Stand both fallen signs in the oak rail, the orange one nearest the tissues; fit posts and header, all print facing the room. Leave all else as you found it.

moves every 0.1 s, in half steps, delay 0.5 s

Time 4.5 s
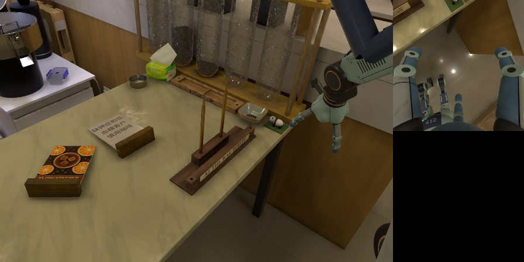C538 R597635432517591537597492476142t500418647i571541647m429541647e592524339

hold
R500494500
R500480500e500482497
R500462500e502466499
R500454503e502456499
R498458501e500458500
R500466500e501460504
R502482499e499474506
R502496499
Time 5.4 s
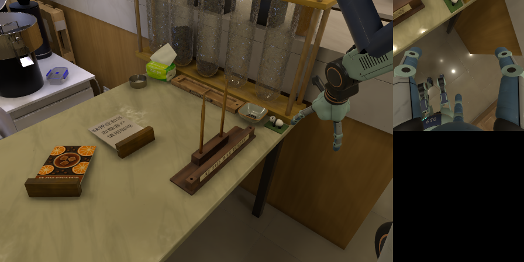C538 R597631432517591538597492476142t500418647i571541647m429541647e592523339

hold
hold
hold
R498500501500498500500t500502500i498499500m502499500
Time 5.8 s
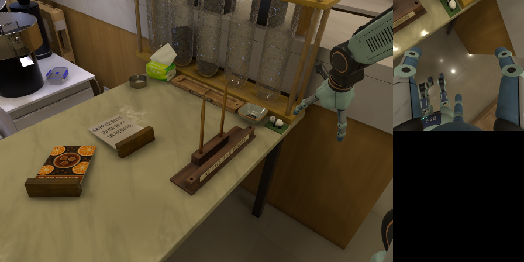C538 R597623432517591538597492476142t500418647i571541647m429541647e592514339

R496498498499496498500t500512500i490494500m510494500
R491494494498488497500i490494500m510494500
R484492492495478494500t500510499i491495499m509495499
R477490489494470492500t500507499i491495499m509495499
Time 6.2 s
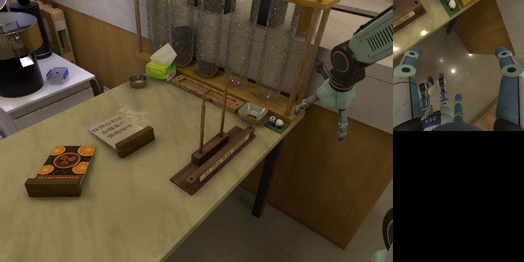C538 R598623432517591537597492476142t500418647i571541647m429541647e592513339

R473488487495466489500t500506500i490495500m510495500
R473486487495464489500t500505500i489494500m511494500
R473488487493464490500t500506500i489494500m511494500
R473488487493464490500t500507500i490494500m510494500
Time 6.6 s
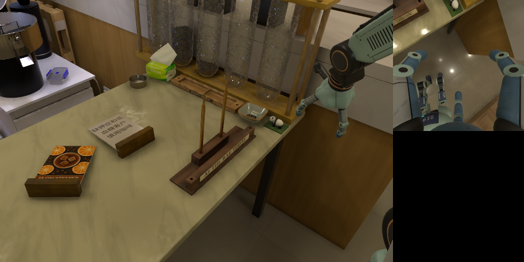C538 R596622431516591537598490483125t500429647i561535647m439535647e592512338

R473488487493464490500t500508500i490494500m510494500
R472488486493464490500t500509500i496497500m504497500
R472486486496464491500t500509500i496498500m504498500
R473486487496464491500t500509500i498499500m502499500
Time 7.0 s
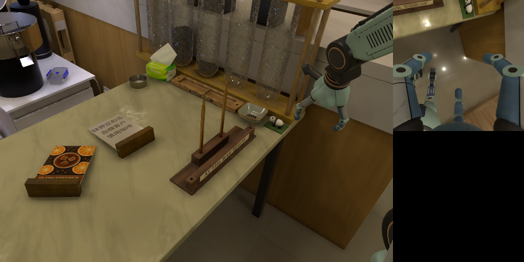C538 R590620428513592537598482509102t500437646i549529647m451529647e592512335

R475488486495462489500t500501500i495497499m505497499
R473488487493464490500t500511499i483490496m517490496
R472488486494464492500t500504500i495497500m505497500
R472486486496464491500i505503501m495503501
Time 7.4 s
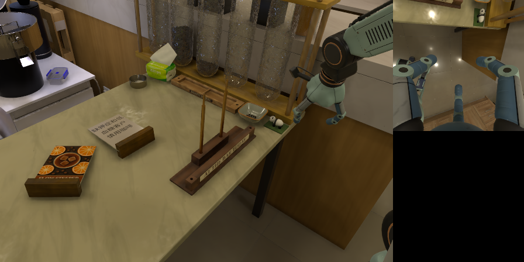C538 R585617425511593536590476536081t500447646i540523647m460523647e593511331

R473486487496464491500
R473488487496462491500
R473488487499462491500t500499500i502501500m498501500
R474488484499464491500
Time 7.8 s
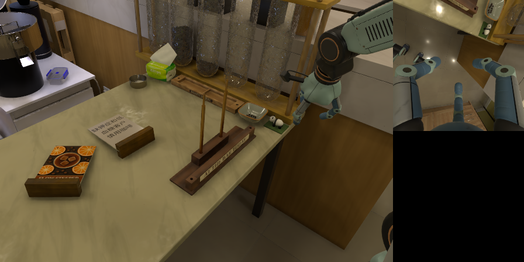C538 R579614422508593535575471560059t500457646i530517645m470517645e594511328

R474488484496464491500
R473486487496462491500
R473486487499462491500
R473488487499464491500
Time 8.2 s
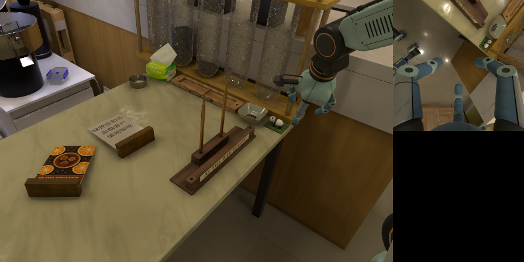C538 R573611419505594535553468579071t500457646i538522646m462522646e595511326

R472488486499464491500
R473488487499464491500
R475488486499464491500
R476488488498468494500
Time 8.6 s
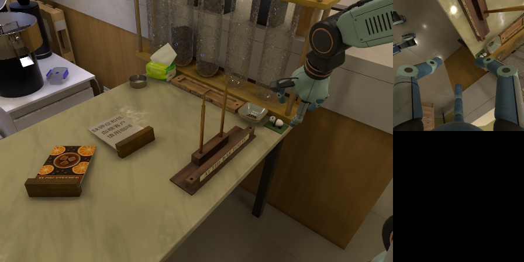C538 R567609416502594534526467591072t500456646i538522646m462522646e597510323

R481490491498474494500
R488496494499482496500
R493498498
hold
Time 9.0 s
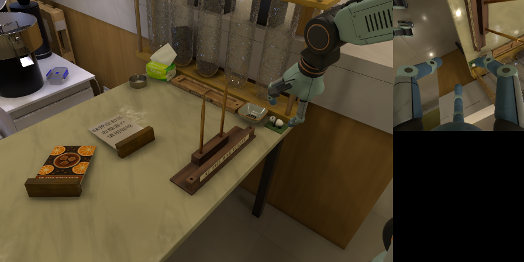C538 R561606413499594533498467594072t500456646i538522646m462522646e599510322

R500500500
hold
hold
hold
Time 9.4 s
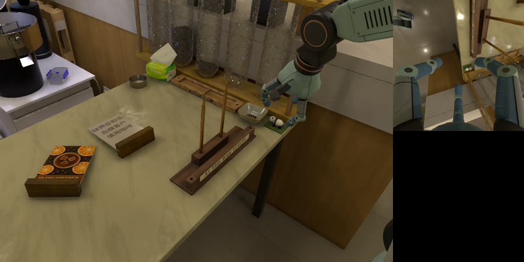C538 R558604411497595532480468593072t500456646i538522646m462522646e600510322

B505499500
B515497500
B526494500
B536492500
B544490500
B551488500
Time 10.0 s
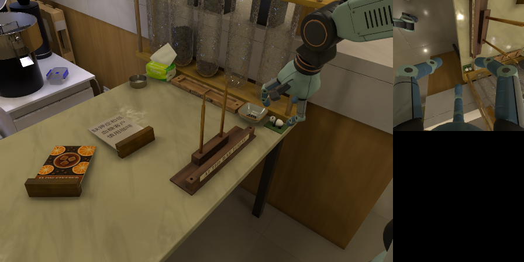C538 R557604411497595532481468593072t500456646i538522646m462522646e600510322

B557486500
B562486500
B565485500
B566485500
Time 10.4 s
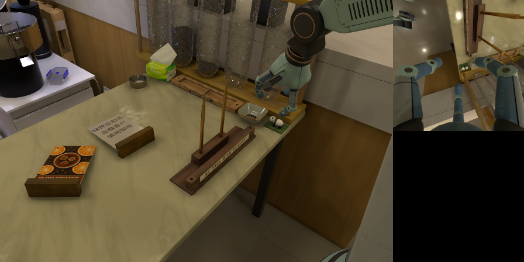C538 R555604423497595532481468593072t500456646i538522646m462522646e597510332

B564485500
R502500499500498500500 B562486500
R500500500 B558487500
B551489501
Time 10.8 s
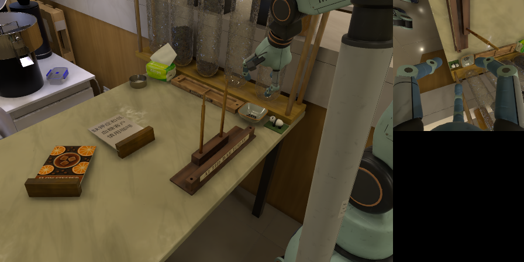C538 R549604449497595532481468593072t500456646i538522646m462522646e592510356

B545490501
B536492500
B526494500
B515496500
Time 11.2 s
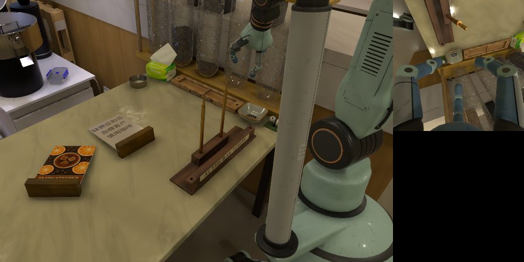C538 R543604477497595532480468593072t500456646i538522646m462522646e586510384

hold
hold
hold
hold
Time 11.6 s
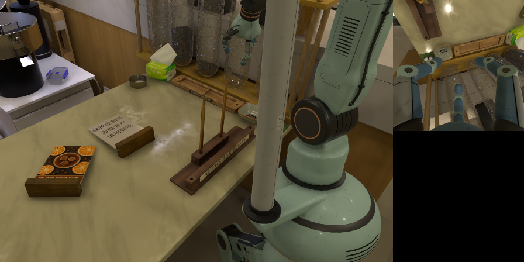C538 R538604495497595532480468593072t500456646i538522646m462522646e581510404

hold
hold
hold
R499500498500498500500
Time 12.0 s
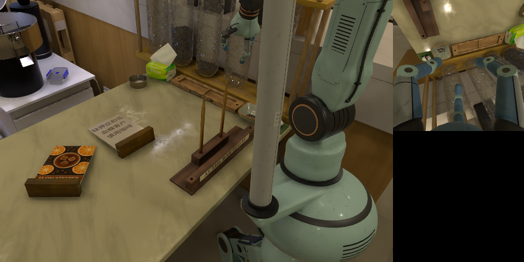C538 R538604497497595532480468593072t500456646i538522646m462522646e580510408

R496502498499496498500
R488506497499488496500
R481510494497478492500
R473514490497470490500
R469516491497466490500
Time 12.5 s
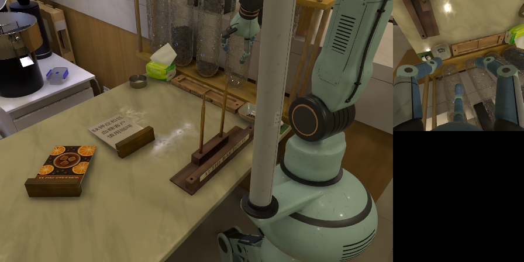C538 R538604497497595532480468593072t500456646i538522646m462522646e580510408

R467516489496464488500
R467514489496464488500
R467516489496462488500
R467516489496462491500
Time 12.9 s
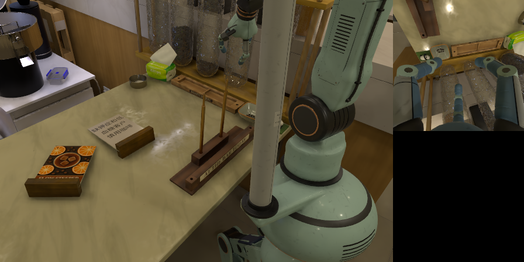C538 R535605496497595531470470591072t500456646i538522646m462522646e580510409

R470516490496466491500
R470516490496466491500
R469516488496464491500
R467516489497464492500
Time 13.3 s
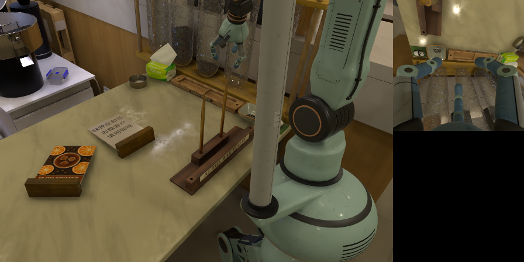C538 R529609494498596528445476580072t500456646i538522646m462522646e578511414

R467514489497464492500
R470516490496464491500
R467516489496464491500
R467516489496464491500
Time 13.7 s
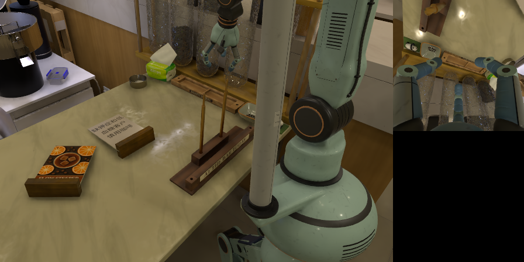C538 R522612491498597524424483563072t500456646i538522646m462522646e575511418

R467516489497462492500
R467516489495462494500
R467516489495462494500
R469516488495462494500
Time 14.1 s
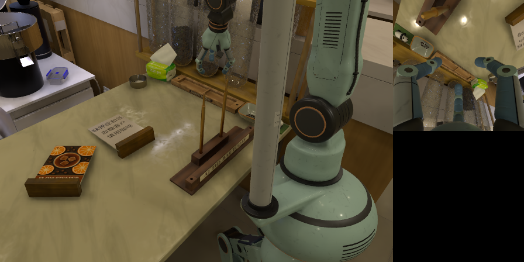C538 R515616489499598521409490540072t500456646i538522646m462522646e571512423

R469516488495462494500
R467516489495464494500
R467518489495462494500
R467516489495462494500
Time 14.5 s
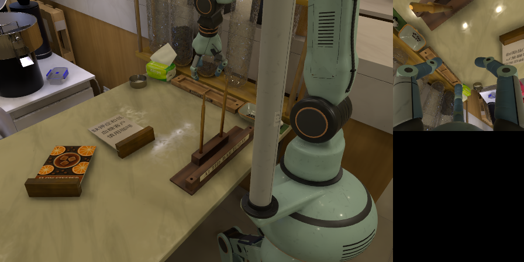C538 R508619486499598518401497513072t500456646i538522646m462522646e566513426

R467516489496462495500
R467516489495462496500
R469516488495464496500
R472516488495466496500
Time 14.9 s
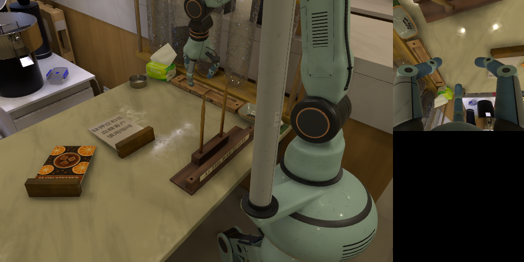C538 R501623483500599515401503484072t500456646i538522646m462522646e561515430

R470514490495464496500
R469514491496464495500
R467516489496464495500
R468518486495462496500
